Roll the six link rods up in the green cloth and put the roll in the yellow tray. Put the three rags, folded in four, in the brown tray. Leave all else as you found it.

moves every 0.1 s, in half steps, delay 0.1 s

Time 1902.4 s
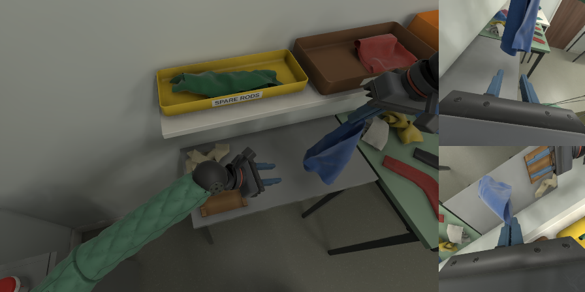C558 R578597326472594520404472500002e707594299 L541642313587543524525502403035e395642224

hold
hold
hold
hold
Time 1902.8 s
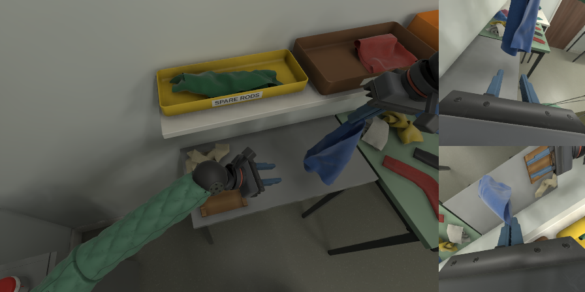C558 R578597326472594520404472500002e707594299 L541642313587543524525502403035e395642224

hold
hold
hold
hold
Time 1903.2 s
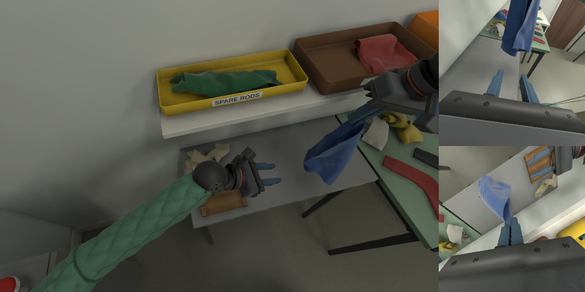C558 R578597326472594520404472500002e707594299 L541642313587543524525502403035e395642224

hold
hold
hold
hold
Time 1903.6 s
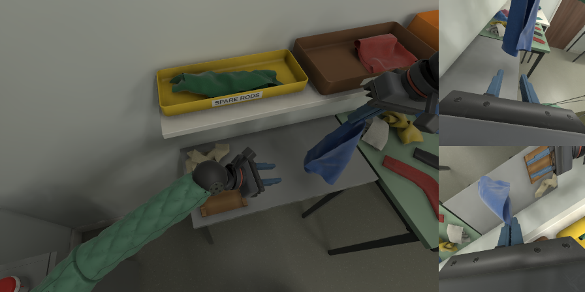C558 R578597326472594520404472500002e707594299 L541642313587543524525502403035e395642224

hold
hold
hold
hold
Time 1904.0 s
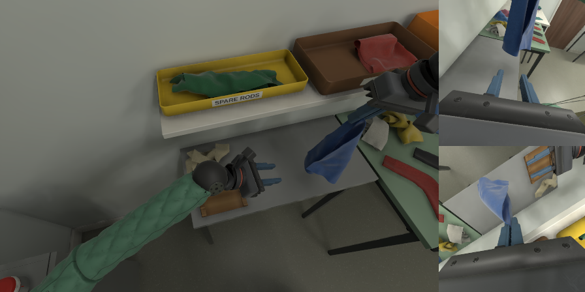C558 R578597326472594520404472500002e707594299 L541642313587543524525502403035e395642224

hold
L501496498500500500497
L513492500500506497500
L524490503500514494500
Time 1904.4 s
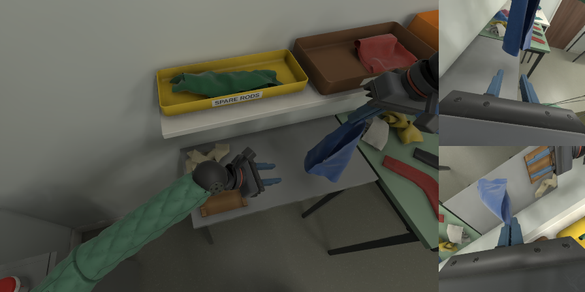C558 R578597326472594520404472500002e707594299 L541642313587543524525502403032e396643225

L534488506499520492500e533532542
L539484507501522490497e539536547
L544484507501524490500e543540551
L546486505499524489500e549544553
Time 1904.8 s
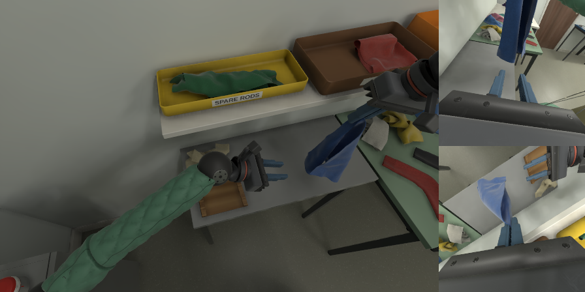C558 R578597326472594519404472500002e708594299 L548640314592538511511501401029e403649234

L543486505499520492500e547538549
L539492504500516494500e541528544
L536494502501512496500e537522537
L534500500501508496497e532520530
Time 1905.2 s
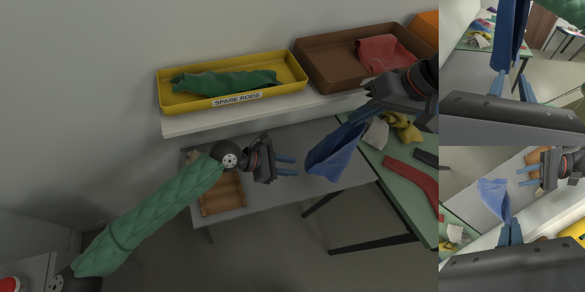C558 R578597326472594519404472500002e707594299 L556638316594533499498500400029e409653241

L533502499500506497500
L532504496498506499500
L532504496500506500500
L528506495501504498500
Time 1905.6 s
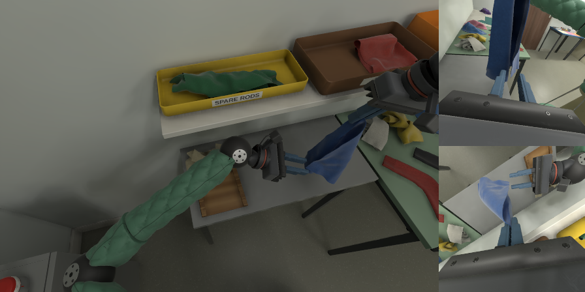C558 R578597326472594520404472500002e707594299 L563639316595531493493500400026e415656247

L522504496
L517504496500502500500
L508500497500502500500
hold
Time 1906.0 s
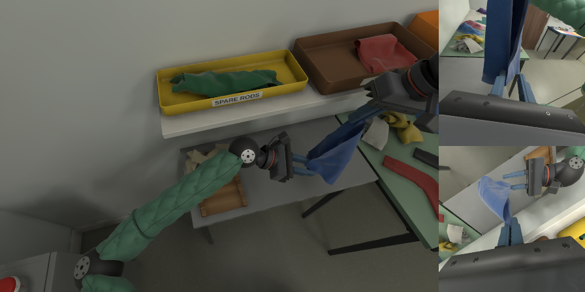C558 R578597326472594520404471500002e707594299 L569640316595531491490500401026e419658250

hold
hold
hold
hold
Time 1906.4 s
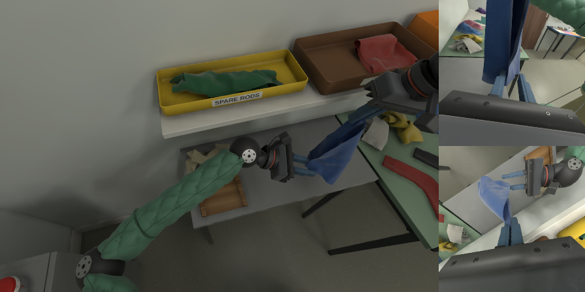C558 R578597326472594520404471500002e708594299 L569640316595531490490500401026e419658250

L497496497
hold
hold
L498498499
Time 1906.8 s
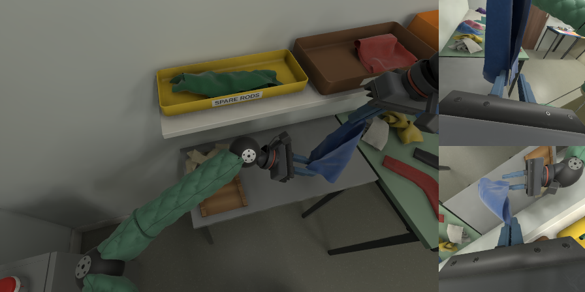C558 R578597326472594520404471500002e708594299 L569640316595531491490500401026e419658250

hold
hold
hold
hold
